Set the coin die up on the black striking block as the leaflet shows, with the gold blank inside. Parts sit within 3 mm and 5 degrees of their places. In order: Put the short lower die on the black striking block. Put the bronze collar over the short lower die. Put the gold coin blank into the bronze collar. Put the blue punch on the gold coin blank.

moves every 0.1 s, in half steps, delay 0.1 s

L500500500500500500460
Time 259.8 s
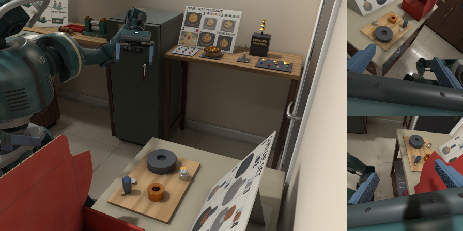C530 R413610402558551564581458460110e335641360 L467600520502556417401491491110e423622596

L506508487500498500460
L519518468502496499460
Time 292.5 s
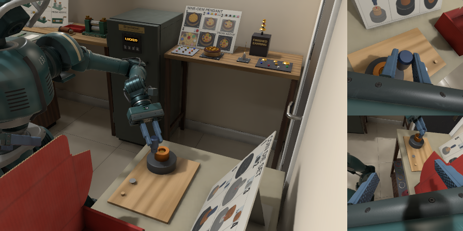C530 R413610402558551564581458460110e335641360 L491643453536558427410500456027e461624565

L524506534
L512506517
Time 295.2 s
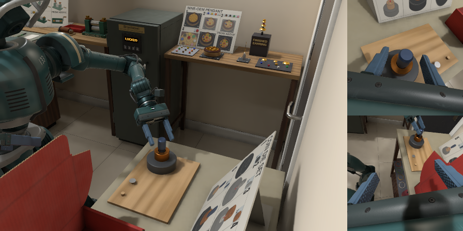C530 R413610402558551564581458460110e335641360 L495647461538558428412500453062e456623573

L475442549
L473434550
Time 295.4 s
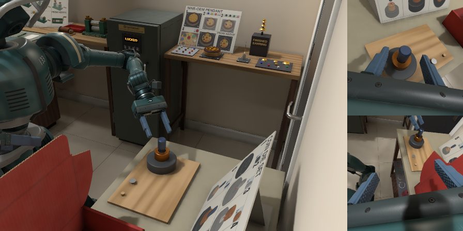C530 R413610402558551564581458460110e335641360 L493643465538558428412500453062e454619577

L475440545502502499500
L480452534
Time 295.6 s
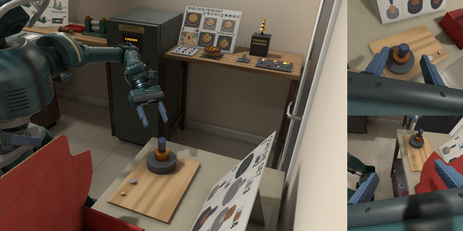C530 R413610402558551564581458460110e335641360 L489634471538558428412500453062e450613582

L486470522500500500500
hold
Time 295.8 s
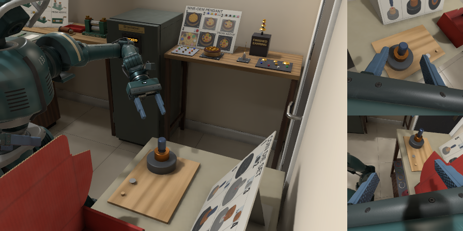C530 R413610402558551564581458460110e335641360 L487629475538558428411500454062e448609586

L501496502
hold
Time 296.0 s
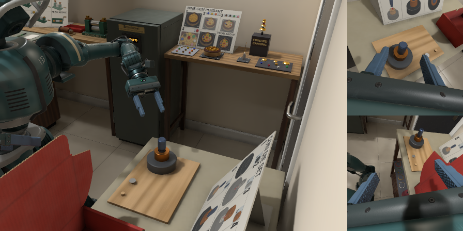C530 R413610402558551564581458460110e335641360 L487629475538558428412500453062e446608587

L500500500
hold
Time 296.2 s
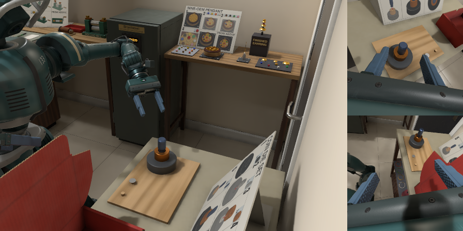C530 R413610402558551564581458460110e335641360 L487628475538558428411500453062e446608587

hold
hold
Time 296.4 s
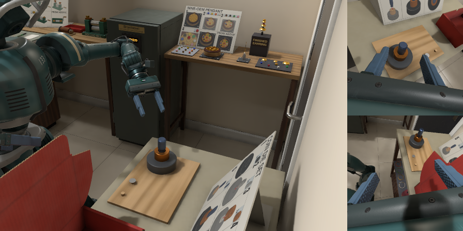C530 R413610402558551564581458460110e335641360 L487628475538558428412500453062e446608587

hold
hold
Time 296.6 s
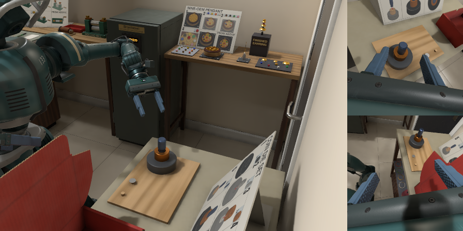C530 R413610402558551564581458460110e335641360 L487629475538558428412500453062e446608587

hold
hold
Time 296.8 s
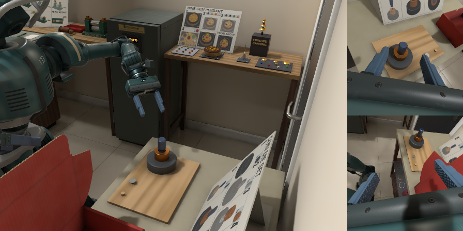C530 R413610402558551564581458460110e335641360 L487629475538558428412500453062e446608587

done
